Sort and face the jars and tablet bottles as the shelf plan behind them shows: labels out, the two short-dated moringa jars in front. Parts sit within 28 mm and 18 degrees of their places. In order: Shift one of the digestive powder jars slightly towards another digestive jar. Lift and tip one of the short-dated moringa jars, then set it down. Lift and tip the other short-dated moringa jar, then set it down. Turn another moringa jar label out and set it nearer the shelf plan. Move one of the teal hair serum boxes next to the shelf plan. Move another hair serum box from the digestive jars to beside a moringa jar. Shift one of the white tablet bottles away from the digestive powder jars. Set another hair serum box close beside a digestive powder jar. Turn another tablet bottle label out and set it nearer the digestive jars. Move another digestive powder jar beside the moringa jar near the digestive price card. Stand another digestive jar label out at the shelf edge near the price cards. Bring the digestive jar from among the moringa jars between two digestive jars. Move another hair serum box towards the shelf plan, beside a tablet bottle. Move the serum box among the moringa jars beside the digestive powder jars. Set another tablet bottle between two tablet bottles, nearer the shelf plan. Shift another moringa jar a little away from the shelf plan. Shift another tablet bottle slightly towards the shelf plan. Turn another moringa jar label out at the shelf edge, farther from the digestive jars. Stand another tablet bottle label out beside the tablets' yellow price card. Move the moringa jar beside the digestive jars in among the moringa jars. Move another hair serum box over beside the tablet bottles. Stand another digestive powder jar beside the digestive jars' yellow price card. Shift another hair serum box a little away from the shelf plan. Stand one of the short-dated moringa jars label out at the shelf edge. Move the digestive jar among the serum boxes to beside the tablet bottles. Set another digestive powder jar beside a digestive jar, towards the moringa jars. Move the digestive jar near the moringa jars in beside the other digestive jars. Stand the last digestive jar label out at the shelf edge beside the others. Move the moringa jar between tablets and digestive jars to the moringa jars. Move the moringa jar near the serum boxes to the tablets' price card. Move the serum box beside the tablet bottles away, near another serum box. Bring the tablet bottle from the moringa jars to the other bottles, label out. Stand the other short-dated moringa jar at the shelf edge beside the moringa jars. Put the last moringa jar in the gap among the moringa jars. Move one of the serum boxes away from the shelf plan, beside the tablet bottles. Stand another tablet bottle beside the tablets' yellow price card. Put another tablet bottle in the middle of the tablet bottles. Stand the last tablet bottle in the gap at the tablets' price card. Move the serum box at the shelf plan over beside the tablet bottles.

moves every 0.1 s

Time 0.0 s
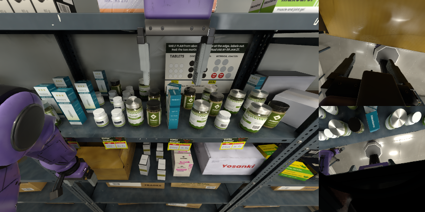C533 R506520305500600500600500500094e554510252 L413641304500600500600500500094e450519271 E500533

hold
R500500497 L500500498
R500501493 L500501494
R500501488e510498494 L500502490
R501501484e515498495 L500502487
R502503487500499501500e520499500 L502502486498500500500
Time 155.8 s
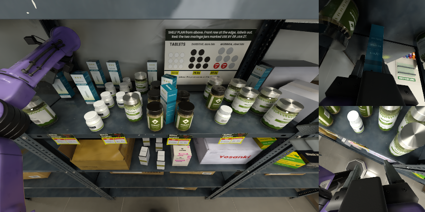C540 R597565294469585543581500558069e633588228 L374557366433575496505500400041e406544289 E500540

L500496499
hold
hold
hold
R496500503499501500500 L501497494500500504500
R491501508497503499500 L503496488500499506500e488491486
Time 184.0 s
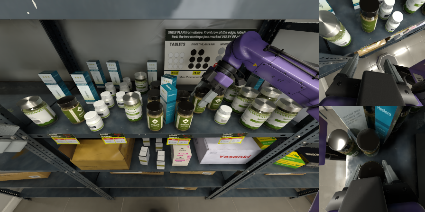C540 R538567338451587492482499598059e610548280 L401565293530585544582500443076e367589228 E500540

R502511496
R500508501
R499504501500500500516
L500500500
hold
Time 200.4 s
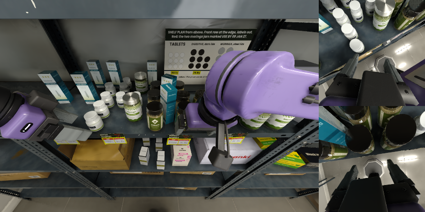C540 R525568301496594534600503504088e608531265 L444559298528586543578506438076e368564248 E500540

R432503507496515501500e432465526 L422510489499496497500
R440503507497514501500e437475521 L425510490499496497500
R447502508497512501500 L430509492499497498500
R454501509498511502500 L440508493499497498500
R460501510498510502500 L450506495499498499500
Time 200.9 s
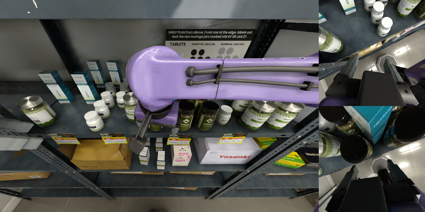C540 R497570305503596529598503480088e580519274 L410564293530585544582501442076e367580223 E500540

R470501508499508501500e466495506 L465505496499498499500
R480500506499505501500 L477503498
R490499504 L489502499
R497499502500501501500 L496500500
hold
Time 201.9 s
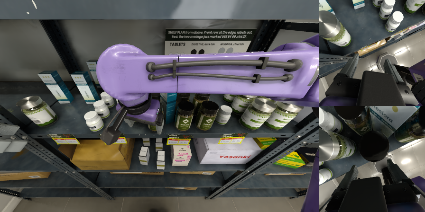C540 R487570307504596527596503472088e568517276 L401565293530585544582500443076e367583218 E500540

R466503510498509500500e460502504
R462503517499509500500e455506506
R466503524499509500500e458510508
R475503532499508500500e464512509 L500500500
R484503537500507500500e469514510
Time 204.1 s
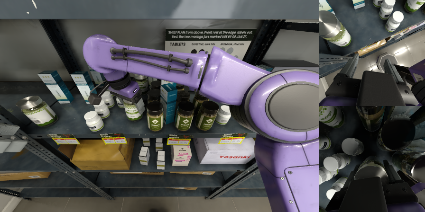C540 R474570331513597523587500451067e542525282 L402565292530585544582500443076e368583218 E500540

R500491499
hold
R501497500
hold
hold
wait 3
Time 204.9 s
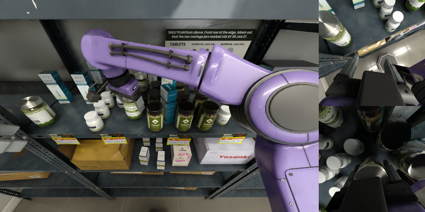C540 R474568331513597523587500451067e542525281 L402565293530585544582500443076e368583218 E500540

R501498499503500500500
R501495498507499499500 L500500500
R502489496515498498500
R503482495522497498500e513481481
R505470494527497498500e516478475
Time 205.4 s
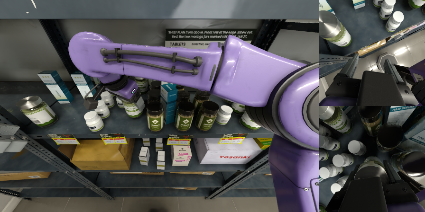C540 R475564330514590542588508454067e545520277 L401565293530585544582500443076e368583218 E500540

R507459494527496498500e517478473
R510452496523497499500e516480473
R513451499519497499500e517484477
R519457504517498499500e520488482
R526463508516499498500e524491486
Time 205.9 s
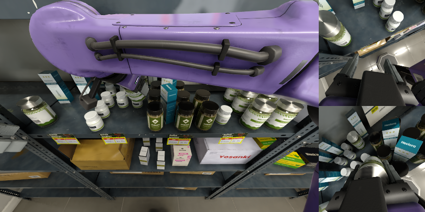C540 R481544330512571570591521463067e553512266 L401565293530585544582500443076e368583218 E500540

R536466513517499497500e534495494
R545466517518500497500e542499499
R551470516517500497500e546501499
R553476513514501496500e546503497
R553482507510501496500e546508501
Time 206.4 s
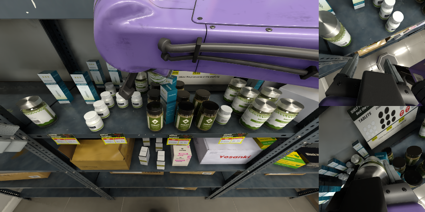C540 R501531336515550585592525469067e571511264 L401565293530585544582500443076e367583218 E500540

R551487504507502496500e545511501
R549495504504502497500e543513500
R547503506e538513498
R544514511499502498500e535515500
R541522517498502498500e531517504
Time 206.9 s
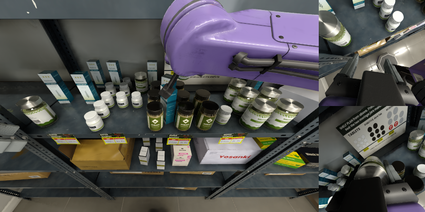C540 R523531340519546587592523468067e590517265 L401565293530585544582500443076e367583218 E500540

R539530525496502499500e528520509
R537533530495502500500e526523512
R536533532492502501500e522523514
R535530531489502501500e517522513
R534527528486502502500e513517509
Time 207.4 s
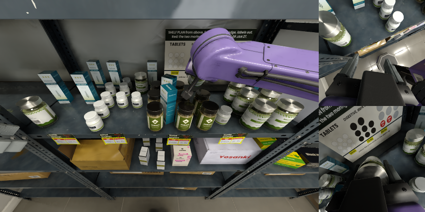C540 R539545353521556580591519463067e601527269 L401565293530585544582500443076e367583218 E500540

R534527524483502503500e510514507
R537532519478502504500
R540537514473502505500
R542538510470502506500
R540534507470503507500
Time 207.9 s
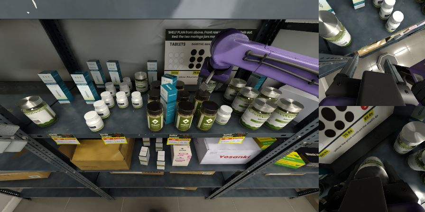C540 R557561361518583553589509455067e605533273 L401565293530585544582500443076e368583218 E500540

R535528505472503506500e497511514
R529522504476502505500
R521516503482501504500
R516511502487501503500
R509510500 L501501503499501501500
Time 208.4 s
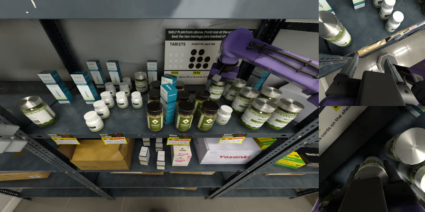C540 R568570362512596523587501451067e603537279 L401565293530585544582500443076e368583218 E500540

R504511499 L503503509499503503500
R501508499 L506506517497505506500
R500504500500500500510 L507507523497506508500
L507506521497505508500
L505505516498503506500
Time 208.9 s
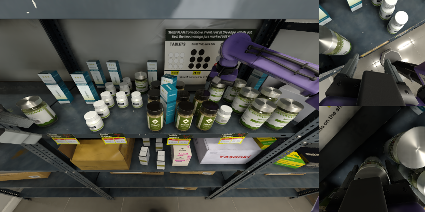C540 R568572362512597522587500451077e603538279 L404567300525589538578505437076e366578225 E500540

hold
hold
L500499499500500500500
hold
hold
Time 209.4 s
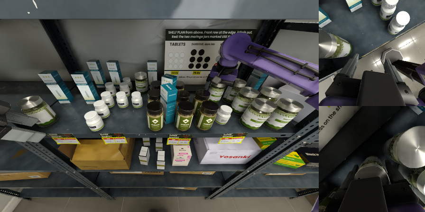C540 R568572362512597522587500451077e603538280 L404568302523590537577506437076e366577228 E500540

hold
R498499497501499499500 L501501504499501502500
R494496491502497499500 L503502509498502504500
R490492481505493498500 L506505518496504507500
R489488473508489498500e521502479 L509506526494506510500
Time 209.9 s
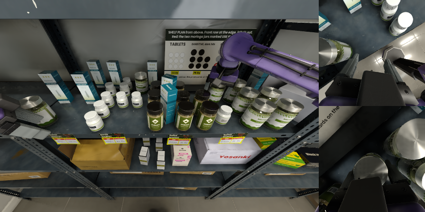C540 R567571360513596525589500454077e605537277 L405568305520592534576508435076e366575232 E500540

R494484466513484496500e531508471 L510507534490508515500
R500481463516480495500e536515466 L509506539488508519512
R505481461517479494500 L501505540486506519500
R506482461516479494500 L492504537486504518500e516471544
R506478462514479494500 L481503529486502516500e516468529
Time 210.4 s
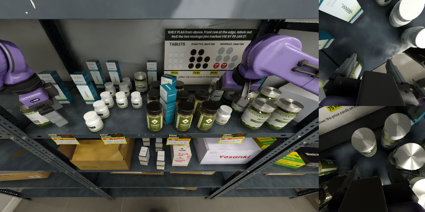C540 R566563342508585553599500485077e619544262 L406571322496599512565511425088e370564254 E500540

R506473463512479494500 L473501521486500515500e515463515
R510471465508481494500 L469499512486499514500e515460506
R515473468504483495500 L467496506486498514500e517457501
R522480468500484496500 L465495498484498514500e520455497
R528487465498485498500 L464493492482498514500e524454495
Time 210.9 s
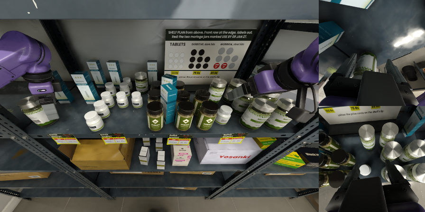C540 R573552326497579561599493513077e628553250 L392571327475596488564507423088e378546259 E500540

R532496461497484499500 L467492486482498513500e524458495
R533503458496484499500 L473493484484498512500e522465496
R532509458496484499500 L481495486488499509500e517476497
R530514461495484500500 L488497490492499506500e512484498
R528521462495483501500
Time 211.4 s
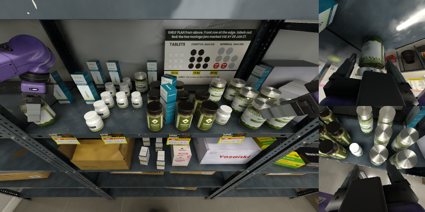C540 R586554309483582555593494537077e634570239 L382569321462587468565500424088e386532257 E500540

R527526463494482502500e502543472 L497500499498500501472
R525526466494483502500e499538473
R522523471495486502500 L500500500500500500500
R515515479496490501500
R510510487497494500500
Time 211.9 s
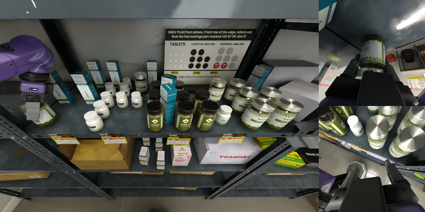C540 R596564295470584545583499556077e633586229 L382568321462587467565500424066e387531257 E500540

R505505494498497500500 L500500500500500500492
L500499500
L500494500
L500488500
L500486500
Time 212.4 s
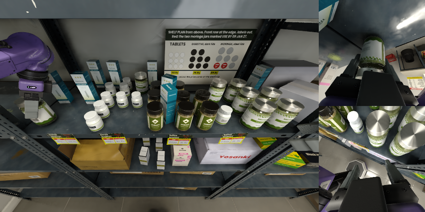C540 R597565294469585543582500558077e633587227 L382566321462587467565500424066e388530257 E500540

L501487500
L500491500e507492498
L500495500e505494499
hold
hold
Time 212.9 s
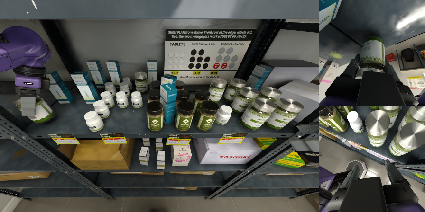C540 R597565294469585543582500558077e633588227 L382564321462587467565500424066e391527257 E500540

hold
L504500503500498499500
L510501505500495496500
L520502507501490491500e518489509
L530504507501485486500e523485509
L537503505502481482500e522486506
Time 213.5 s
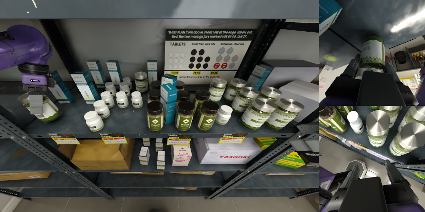C540 R597565294469585543582500558077e633587227 L388564323474590464573494431066e396524259 E500540

L541502502502479478500e514491503
L541500499501478476500e507495500
L540498497499478475500e503497499
L540492496495477475500e503497499
L541486496492477473500e502498499
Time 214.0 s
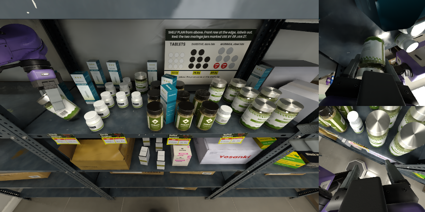C540 R597565294469585543582500558077e633587227 L406564323519591463584465459066e400521260 E500540

L541476496490478473500e499500500
L540469496488480474500e496503499
R500500499 L536468496488483479500
L533471495488487483500
L532477496488492489500
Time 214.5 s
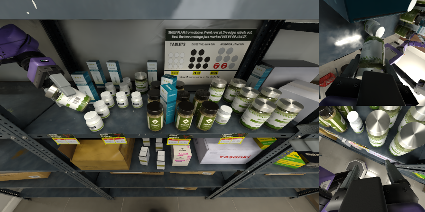C540 R597565294469585543582500558077e633588227 L422554322557572461575435489066e400521260 E500540

L534483496488495494500e496506505
L538491498488497500500e500505509
L541497498488499504500e504503511
L541504498489499510500e512497512
L539511498491499516500e522492511
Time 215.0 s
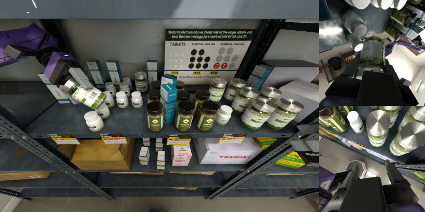C540 R597565294469585543582500558077e633588227 L440549321561563452574433508066e401522264 E500540

L538519496493498524500
L536526495494498529500
L532528493496497531500
L526527492498497530500
L520524492501497528500
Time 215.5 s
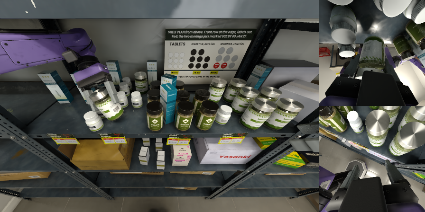C540 R597565294469585543582500558077e633587227 L455558319536577447593466515066e418515266 E500540

L516520492502497525500
L512515494503498520500
L509510495503498515500
L505509497502499509500
L501509499
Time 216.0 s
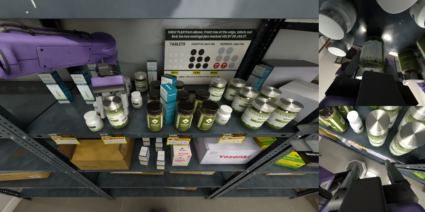C540 R597565294469585543582500558077e633587227 L461567316510586451598500518066e431511263 E500540

L499507500
L499504500500500499516
hold
hold
hold
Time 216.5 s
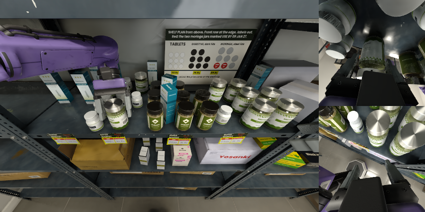C540 R597565294469585543582500558077e633587227 L461569316509586451598500518082e431511263 E500540

hold
hold
hold
L498499504501502501500
L498498508501505502500
L498496517502511503500
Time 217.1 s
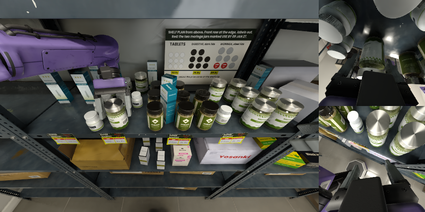C540 R597565294469585543582500558077e633587227 L461568317507587451599501516082e432511264 E500540

L499495525502516503500
L498493531503521504500
L496492533503525505500
L492492531503526506500
L488493528502525506500
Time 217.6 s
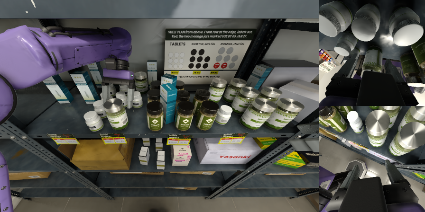C540 R597565294469585543582500558077e633587227 L459565330486589455598507484082e439517275 E500540

L482493524501524506500
L478494522500524506500e509508510
L475495520499524505500e509505506
L474495518498525505481e507503504
L473495519496526505500e504504504
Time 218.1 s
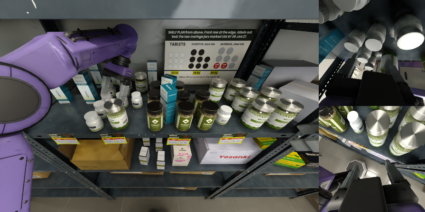C540 R597565294469585543582500558077e633588227 L450563340464586465585514448077e443521280 E500540

L472495520496527505500e500504505
L474495519495524504500e498504505
L478496516496520503500e497503503
L485497511497515502500e498501502
L490498508498510501500e499501501
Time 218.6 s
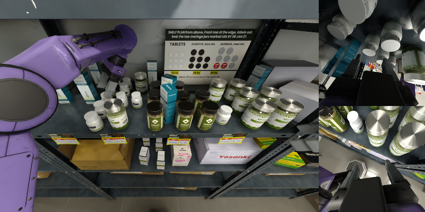C540 R597565294469585543582500558077e633588227 L439561347449582474561514422063e443523281 E500540

hold
hold
hold
hold
L497499502500503500500
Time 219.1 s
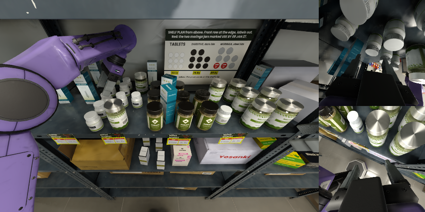C540 R597565294469585543582500558077e633588227 L438561348447581476557513419063e443523282 E500540

L494499505499506501500
L488498511497512502500
L482497516496517502500
L474497519495523503500
L468497519494525503500
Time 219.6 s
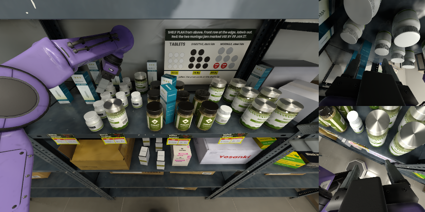C540 R597565294469585543582500558077e633588227 L431560354440579485536510407063e438524283 E500540

L461498513493525504500
L458498507493523503500e455503495
L460499501494519503500e455503492
L466499499496515503500
L475500499497510502500
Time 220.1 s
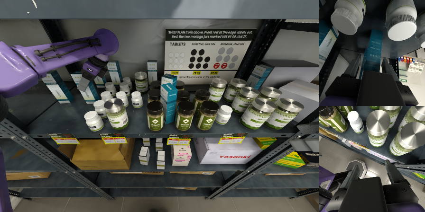C540 R597565294469585543582500558077e633588227 L414559357434575497506501400063e420525281 E500540

L484500499498507502500
L492500500
L497500500500501501475
L499500500500500500500
hold
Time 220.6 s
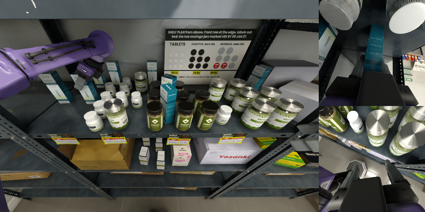C540 R597565294469585543582500558077e633588227 L411559357433574499501500400041e415526280 E500540

hold
hold
L500496500500500500496
L501492500
L501489500
L500489499
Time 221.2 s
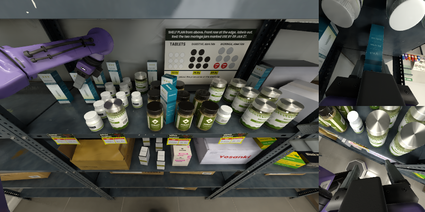C540 R597565294469585543582500558077e633587227 L411557357433574499501500400041e416526280 E500540

L500492499
hold
hold
hold
L495499497500500501500
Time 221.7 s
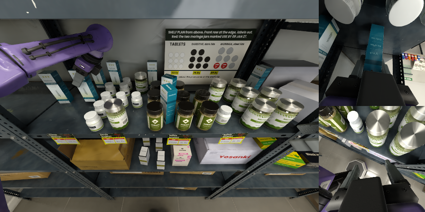C540 R597565294469585543582500558077e633588227 L411555357433574499501500400041e417525279 E500540

L489499493500501502500
L476498484500503504500
L464498476500504504500e461500475
L450498468500505503500e449506467
R498500499 L443499465500505501500e444513462
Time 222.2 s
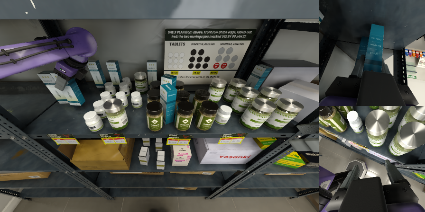C540 R597565294469585543582500558077e633587227 L396554347429571503495500400041e404525271 E500540

R494501501499499498500 L444501469499505499500e448519464
R488502503497498497500 L450502475499505497500
R476505508494497494500 L461505483499504496500
R465508512491495491500 L471508489500503496500
R453509516489493488500 L484511495
